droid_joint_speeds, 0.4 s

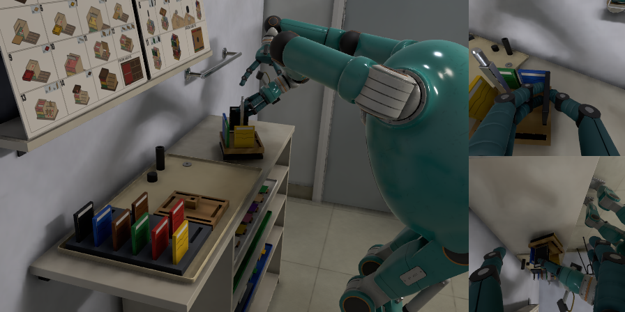R joints 101 59 -56 55 116 -96 -172, 619 -221 173, -14 55 -82, -97 -23 1, 126, tips 0 -75 146, 12 74 147, -12 74 147. L joints 130 10 -105 72 -114 98 40, 597 -31 125, 64 53 -56, 63 -77 0, 3, tips 0 9 145, 12 -10 146, -12 -11 146. Torso joints 385. Base. Camera -140 1273 611, 46 -79 -40, -86 -51 3

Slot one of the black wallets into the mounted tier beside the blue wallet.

[0.00, 0.00, 0.00, 0.00, 0.00, 0.00, 0.00, 0.00, 0.000, 0.000, 0.000, 0.000, 0.000, 0.000, 0.000, 0.000, 0.000, -0.04, -0.02, -0.02, -0.02, -0.02, -0.02, 0.03, 1.00, 0.000, 0.000, 0.000, 0.000, 0.000, 0.000, 0.000, 0.000, 0.000, 0.000, 0.000, 0.000, 0.000]
